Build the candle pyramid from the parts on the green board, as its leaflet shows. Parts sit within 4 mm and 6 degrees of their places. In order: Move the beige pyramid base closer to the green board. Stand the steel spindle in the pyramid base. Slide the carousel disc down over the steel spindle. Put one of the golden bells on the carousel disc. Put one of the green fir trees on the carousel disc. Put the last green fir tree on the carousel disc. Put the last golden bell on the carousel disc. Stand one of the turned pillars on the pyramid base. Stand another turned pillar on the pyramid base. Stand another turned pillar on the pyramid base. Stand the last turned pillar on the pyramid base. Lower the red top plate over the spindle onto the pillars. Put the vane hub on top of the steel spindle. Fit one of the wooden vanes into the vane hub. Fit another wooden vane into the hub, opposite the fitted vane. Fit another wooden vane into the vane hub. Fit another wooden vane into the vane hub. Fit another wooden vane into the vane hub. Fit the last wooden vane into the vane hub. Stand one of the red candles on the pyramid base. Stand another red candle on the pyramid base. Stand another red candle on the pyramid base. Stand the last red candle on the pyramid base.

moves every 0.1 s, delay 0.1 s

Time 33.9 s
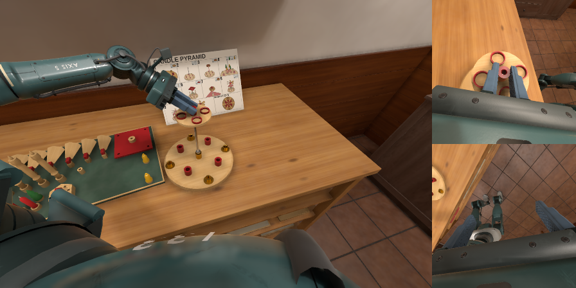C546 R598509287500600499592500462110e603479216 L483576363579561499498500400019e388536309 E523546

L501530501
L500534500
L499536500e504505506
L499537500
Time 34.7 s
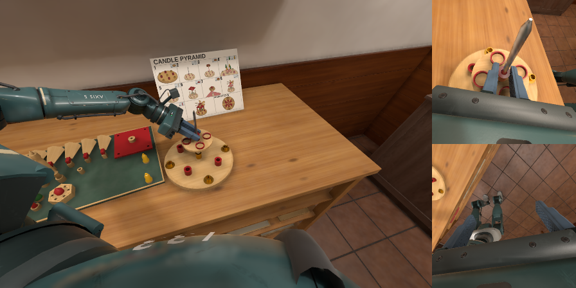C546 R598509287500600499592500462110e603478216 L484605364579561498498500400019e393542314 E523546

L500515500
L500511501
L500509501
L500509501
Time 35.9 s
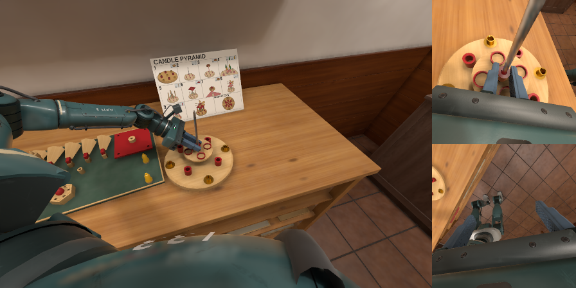C546 R598509287500600499592500462110e603478217 L484616364579561499498500400019e395547316 E523546

hold
hold
hold
hold
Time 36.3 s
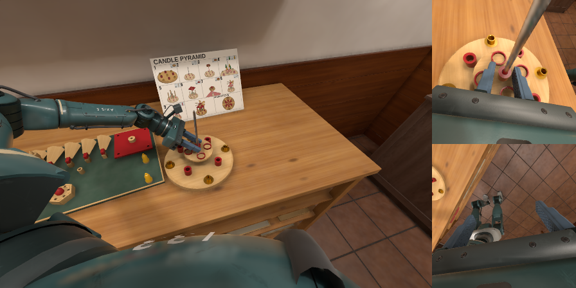C546 R598509287500600499592500462110e603478216 L484617364579562499499500400031e395547316 E523546

L495495500
L485488500
L475488496501503503500
L465495488502509510500
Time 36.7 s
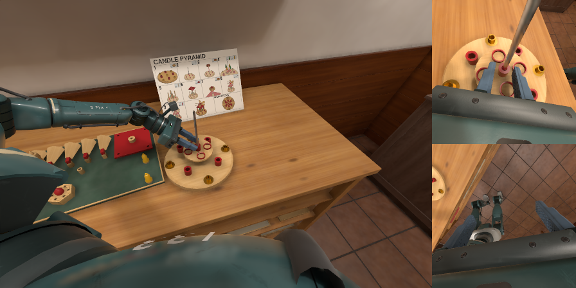C546 R598509287500600499592500462110e603478216 L479613364578562499498501400031e393546314 E523546

L460503480503515516500
L457509475504519520500
L455512473505520523505
L454513473507520523500
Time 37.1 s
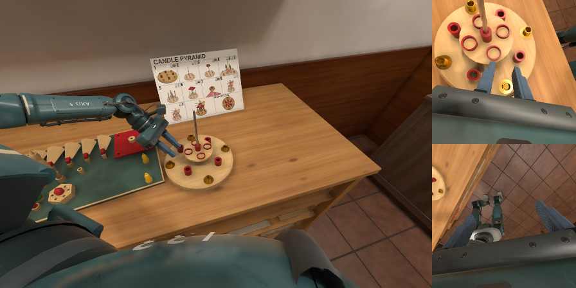C546 R598509287500600499592500462110e603478216 L461615355558580487474503403032e387542308 E523546

L455513474509521522500
L456512476509521521500
L463509481508517518500
L473507486506512513500
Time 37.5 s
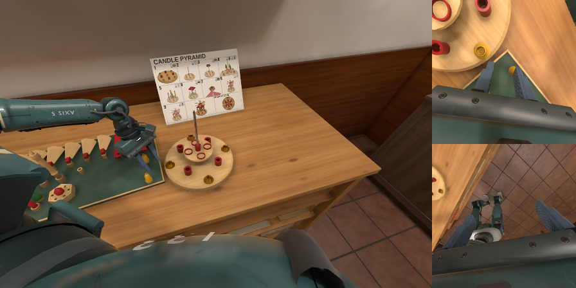C546 R598509287500600499592500462110e603478216 L442621344524596486446502416036e382540301 E523546

L484504492504507507500
hold
L499500499500501501500
hold
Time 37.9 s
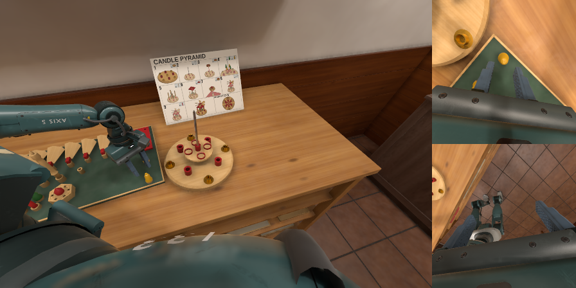C546 R598509287500600499592500462110e603478216 L436622341514598490439500421036e379540296 E523546

hold
L503511499
L505522498
L505525497
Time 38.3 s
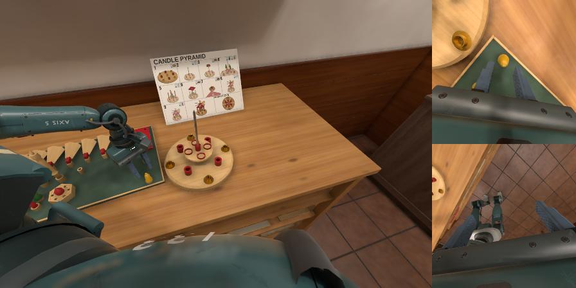C546 R598509287500600499592500462110e603478216 L437625341514598489438500421036e380540297 E523546

L504521498e506501511
L502513499e504499507
hold
hold
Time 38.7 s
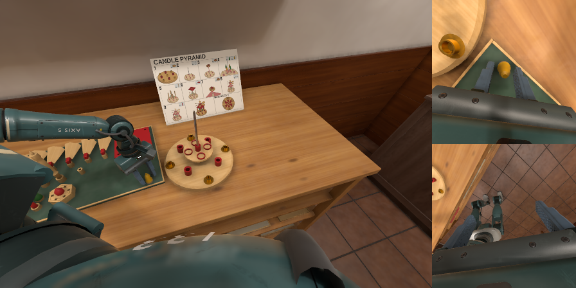C546 R598509287500600499592500462110e603479216 L438633340514598489438500421036e383541302 E523546

hold
L500500499500500500482
hold
L500500500
hold
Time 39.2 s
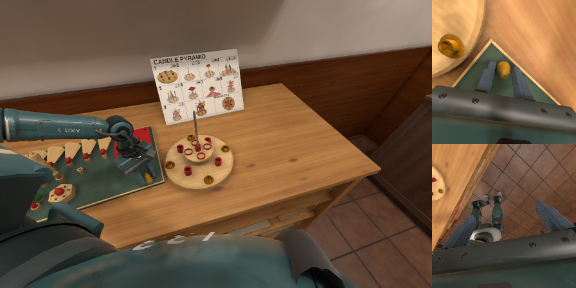C546 R598509287500600499592500462110e603479216 L438633340514598489438500421026e382541301 E523546

hold
hold
L500500500500500500495
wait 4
L500493500
L501484500
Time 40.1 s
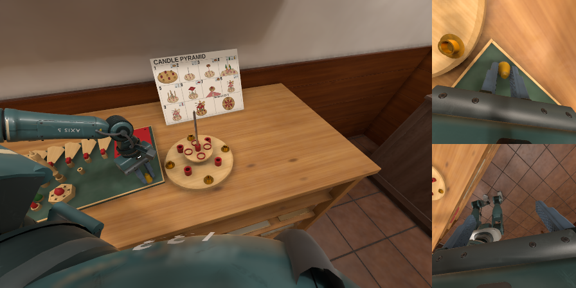C546 R598509287500600499592500462110e603479216 L438633340514598489438500421022e382541301 E523546

L503473502
L508465506
L520462517
L532463527
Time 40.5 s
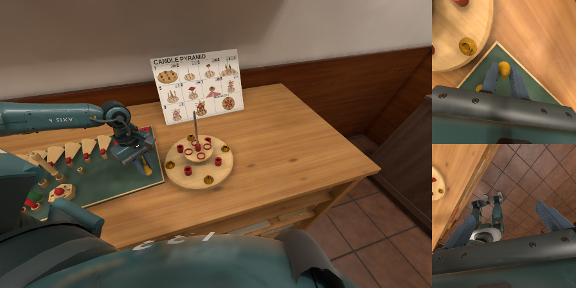C546 R598509287500600499592500462110e603479216 L441620342514598490439500421022e381540299 E523546

Re499500500 L540468533e527489537
L543473535e535487540
L544482536
L547492538501501500500
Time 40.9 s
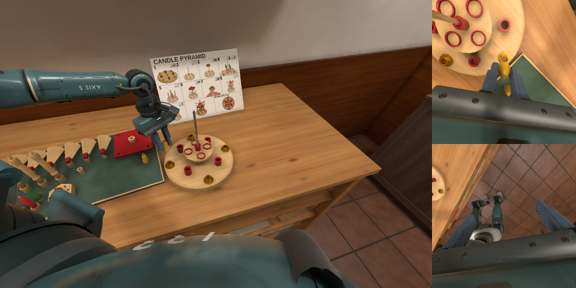C546 R598508287500600499592500462110e603478216 L459606356514598489438500421022e392535314 E523546

L544505536
L539513531501500499500
L526518521
L512518510
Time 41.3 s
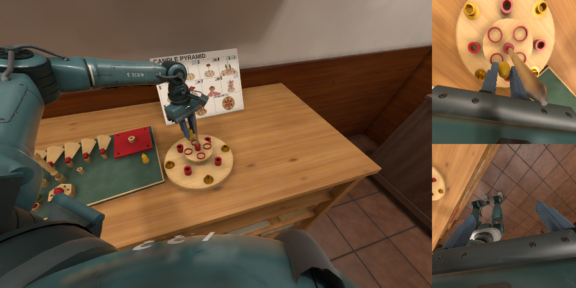C546 R598508287500600499592500462110e602478216 L477608371514598489438500422022e412535328 E523546

L503512503
hold
L499501500
hold
hold
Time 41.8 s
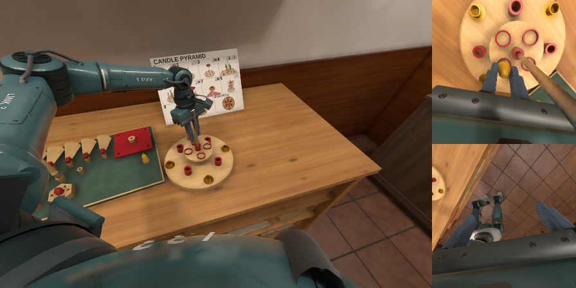C546 R598508287500600499592500462110e603478216 L479612372514598490438501422022e416538330 E523546

L499502500499500500500
L499505500498500500500
L500506500497500500500
L500505500
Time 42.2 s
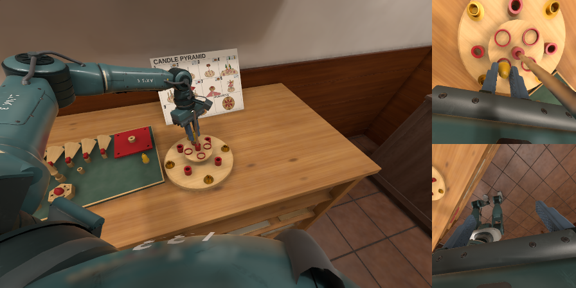C546 R598508287500600499592500462110e603478216 L479614372514598488438499422022e417539331 E523546

L500505500
L500506500
L500506500
L500505500
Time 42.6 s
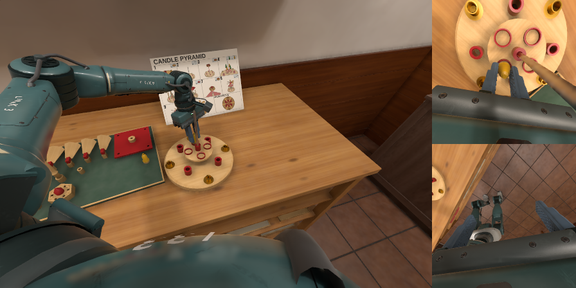C546 R598508287500600499592500462110e603478216 L479616372514598486438498422022e418540331 E523546

L500503500
hold
hold
L500502500499500500510
L500502500499500500507
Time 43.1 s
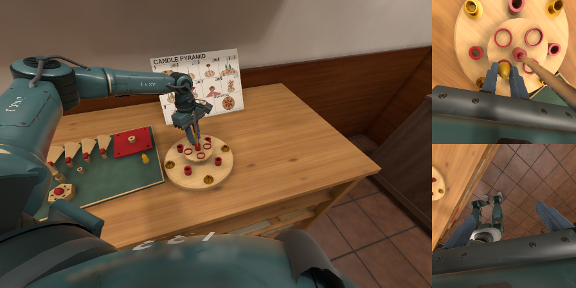C546 R598508287500600499592500462110e603478216 L479617372514598486438498422022e418540331 E523546

L500501500
hold
L499493501
L497480503e496488499
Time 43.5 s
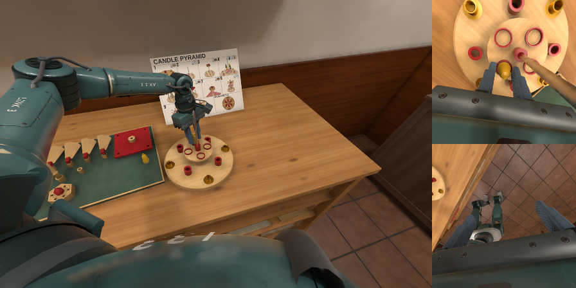C546 R598508287500600499592500462110e603478216 L479617372514598486438498422029e418541331 E523546

L490472502501500501500
L475477494502502502500
L460488485503503503500
L450496479503504503500
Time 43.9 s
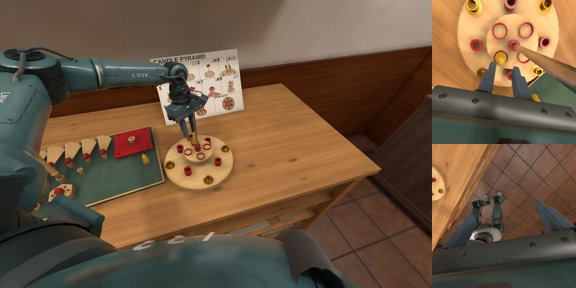C546 R598509287500600499592500462110e603478216 L473608372513598487437498422029e413536329 E523546

L445501475504504504507
L442503474504505504500
L442503474504505504500
L443503475504505504500
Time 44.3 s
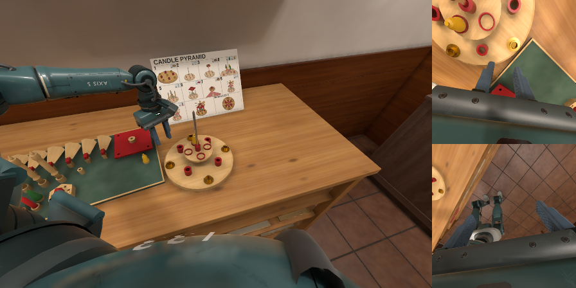C546 R598509287500600499592500462110e603478216 L449608362507600493432499426036e393536314 E523546

L443503475504505505500
L443502475504504505500
L443502475504504504500
L442503474504505504500e480514442
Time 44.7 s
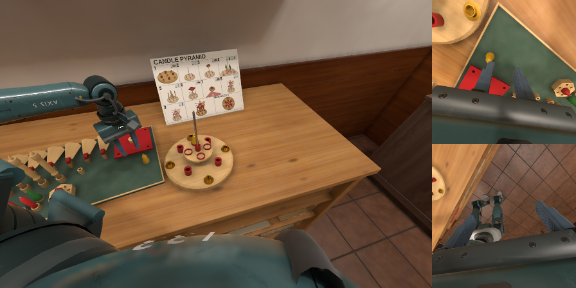C546 R598509287500600499592500462110e603478216 L424609350500600500427500431036e378539293 E523546

L442503474504505504500
L443503476505504504500
L443502476505504504500
L443502475504504504500e500507449
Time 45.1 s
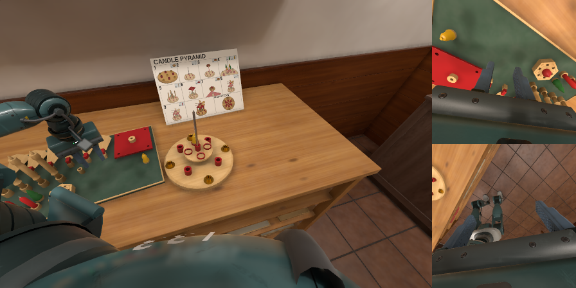C546 R598509287500600499592500462110e603478216 L398610339494600507423500437036e371544267 E523546

L442502475504504504500
L443503476505505503500
L444504476505505504500e507502461
L448508477505504504500e508505468
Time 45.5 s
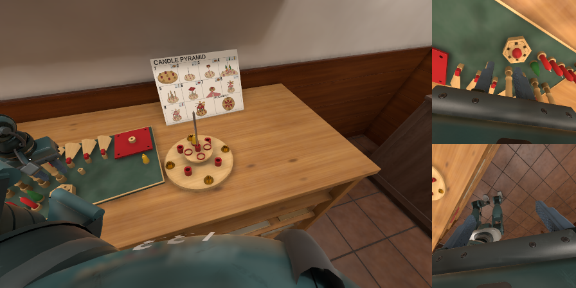C546 R598509287500600499592500462110e603479216 L372612328490598515419500442036e372546245 E523546

L457512481504504503500e507506477
L473515489503503502500
L488514495
L496508499
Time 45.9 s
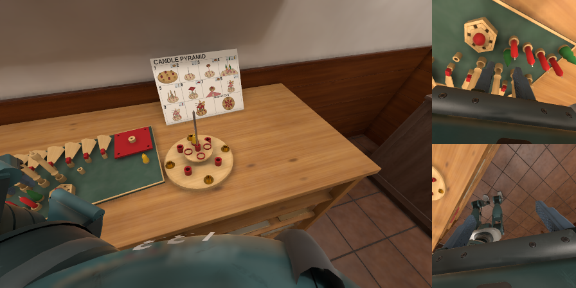C546 R598509287500600499592500462110e603478216 L354616320487597521415500447036e375548235 E523546

hold
hold
hold
L498508502
